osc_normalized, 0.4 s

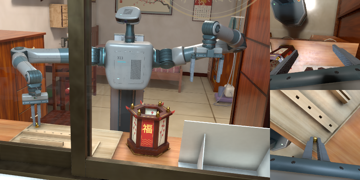R 394 -505 34, 0 0 -100, 32 -95 0, 14. L 463 377 322, 0 0 -100, 0 100 0, 128. Base. Camera 1818 -69 655, -96 6 -28, 5 100 4

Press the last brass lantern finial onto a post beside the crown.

[0.059, 0.284, 0.305, 0.000, 0.000, 0.000, 1.00, -0.002, -0.001, 0.001, 0.000, 0.000, 0.000, -1.00, 0.000, 0.000, 0.000]
